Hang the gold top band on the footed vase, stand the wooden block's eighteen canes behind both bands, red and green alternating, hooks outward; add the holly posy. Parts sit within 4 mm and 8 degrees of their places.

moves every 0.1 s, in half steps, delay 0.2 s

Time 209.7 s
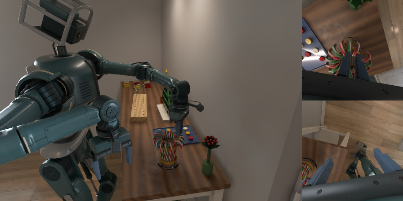C523 R468613370500600500420500440096e409561325 L526622441500600499465499406012e490568507

L444504616499388501500e487514634
L449504616500386503500e478508624
L456504617501386504500e469510613
L463504616501388501500
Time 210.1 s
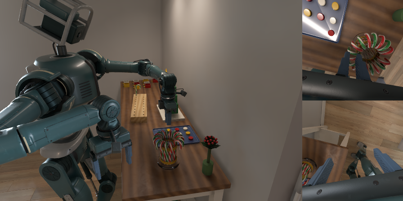C523 R468613370500600500420500440096e409561325 L515622464500600498540499408015e489570536

L466504616501388501503
L466502616501388501500
L468502617500388503500
L466502616501388501500
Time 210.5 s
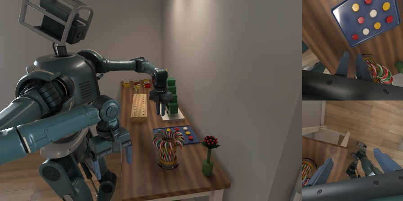C523 R468613370500600500420500440096e409561325 L508623488500600499594500465018e479572558

L466502616501388501500
L468502615501388501500
L468502615501388501503
L468502615501388501500
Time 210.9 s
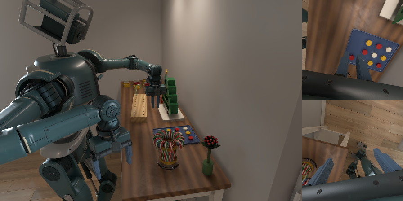C523 R468613370500600500420500440096e409561325 L502623512499600499590501544018e462571577

L468502615501390501500
L468502615501390501500
L469502613501388501500
L468500615501388501500
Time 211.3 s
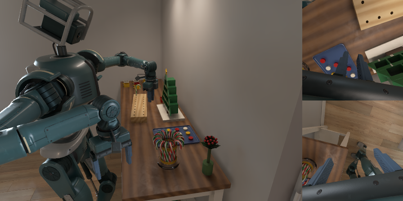C523 R468613370500600500420500440096e409561325 L496623536499600499532502595021e441568589

L468502615503390500503
L468502615503390500500
L469500613503390500500
L468500615501390501500
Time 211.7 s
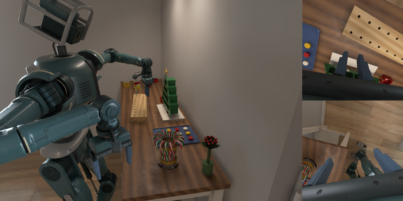C523 R468613370500600500420500440096e409561325 L489624560499600499454501589024e422562594

L468502615501390501500e442484501
L468502615501388501500e448492499
L469500613503388500503e458492497
L469502613504390501500
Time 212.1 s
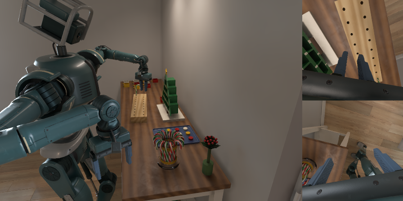C523 R468613370500600500420500440096e409561325 L483624584499600498404500528024e409558595

L472502613504390501500
L478502613503390500500
L485500615503390500500
L492500613503390500500
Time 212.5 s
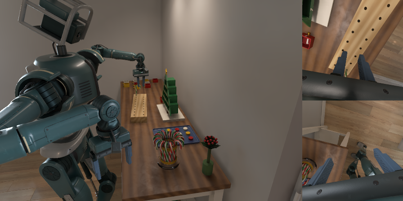C523 R468613370500600500420500440096e409561325 L477624608499600499413498451027e405556594

L494502610503392500503
L497508596501406501500
L497514576501424501500
L499518547503454500500
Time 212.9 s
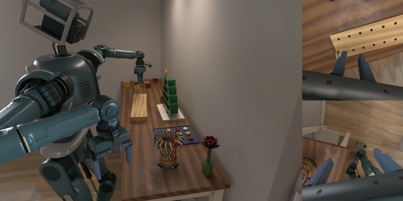C523 R468613370500600500420500440096e409561325 L476625631499600498471498404030e412558595

L501516521503478500500
L501510507
hold
hold
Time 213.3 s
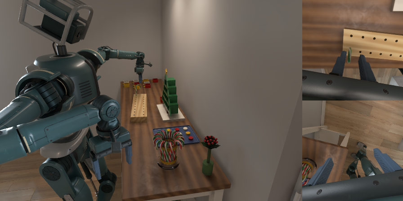C523 R468613370500600500420500440096e409561325 L476628637499600499493499400030e416560595

hold
L499504501501494501500
L499510504501488501500
L499522507500484503500
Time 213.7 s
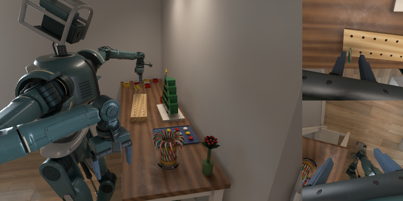C523 R468613370500600500420500440096e409561325 L476628637499600499494499400030e416560595

L499532507500486503500
L499540504500490500500
L499540501500496500500
L499532501
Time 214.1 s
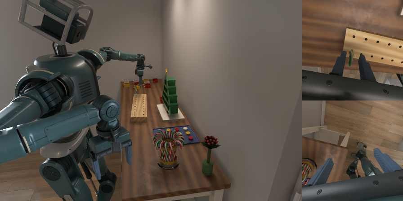C523 R468613370500600500420500440096e409561325 L476635639498600499504499400030e419561595

L501520499500500500478
L500510500
L500504500
hold
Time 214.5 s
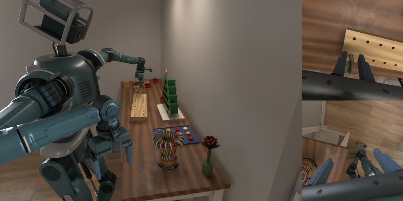C523 R468613370500600500420500440096e409561325 L476639639497600499505499400017e420562594

hold
hold
L500498500500502500497
L500490500
L500478500500500500500
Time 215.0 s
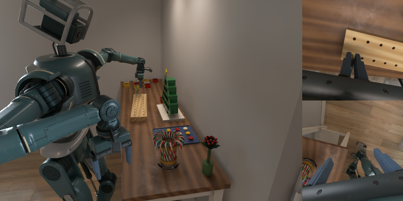C523 R468613370500600500420500440096e409561325 L476640639497600499504499400008e421562594

L500452497500500500500
L501428493500504500500
L503406477500514500500
L503396458500526500500e459488501
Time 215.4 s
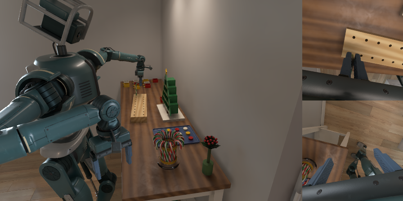C523 R468613370500600500420500440096e409561325 L476630638498600499503499400008e417560595

L504390439499540501500e458492497
L506392424497548500500e467496499
L508404412497556500500
L511418404497560500500
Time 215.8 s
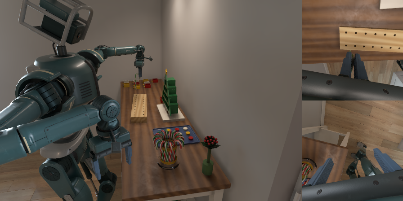C523 R468613370500600500420500440096e409561325 L476608626498600499477499403008e410558595

L521444391496566501500
L528470378496572501500
L534492370497572500500
L537500367497566500500
